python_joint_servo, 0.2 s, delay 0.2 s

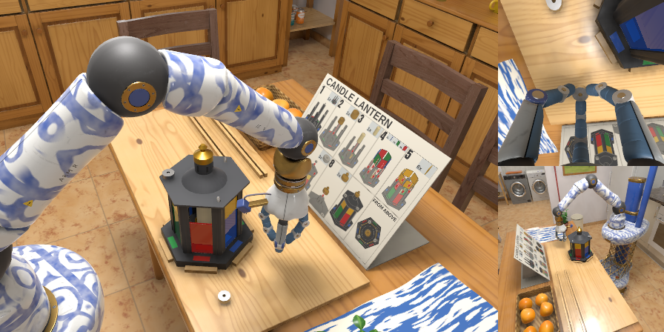R joints 32 42 10 88 -8 53 -48, 520 -222 96, -5 2 -100, 88 47 -3, 19, tips 0 -19 146, 15 8 146, -15 8 146. Torso joints 499. Base. Camera -13 -537 763, 63 48 -61, 62 -78 3
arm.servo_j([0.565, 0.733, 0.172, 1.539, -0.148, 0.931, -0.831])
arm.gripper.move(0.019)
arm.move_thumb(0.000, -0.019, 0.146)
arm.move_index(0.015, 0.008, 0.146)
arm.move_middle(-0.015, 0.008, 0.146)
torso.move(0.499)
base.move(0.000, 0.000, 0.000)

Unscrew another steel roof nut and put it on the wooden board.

arm.servo_j([0.554, 0.833, 0.155, 1.568, -0.164, 0.793, -0.818])
arm.gripper.move(0.004)
arm.move_thumb(0.000, -0.008, 0.141)
arm.move_index(0.005, 0.000, 0.140)
arm.move_middle(-0.004, 0.000, 0.140)
